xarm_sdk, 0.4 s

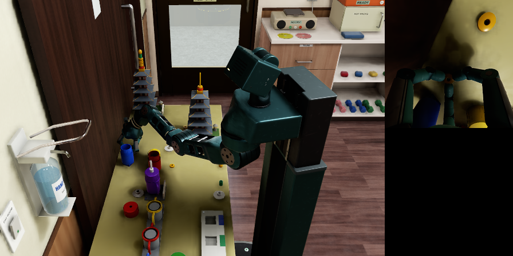R 423 -544 726, 15 -3 -99, -96 24 -16, 18, tips 0 -17 135, 14 8 136, -15 9 136. Base. Camera 431 860 1808, -18 -80 -57, -97 23 -1
arm.set_servo_cartesian([422.7, -543.7, 726.1, -171.1, 0.2, -104.0])
arm.set_gripper_position(101)
arm.move_thumb(0.0, -17.3, 135.1)
arm.move_index(14.2, 8.2, 136.0)
arm.move_middle(-15.2, 8.8, 135.9)
base.move(0.0, 0.0, 0.0)

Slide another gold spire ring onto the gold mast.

arm.set_servo_cartesian([389.1, -547.1, 798.3, -171.0, 0.2, -104.1])
arm.set_gripper_position(16)
arm.move_thumb(0.0, -13.4, 132.9)
arm.move_index(6.9, 3.8, 130.9)
arm.move_middle(-8.0, 4.4, 130.9)
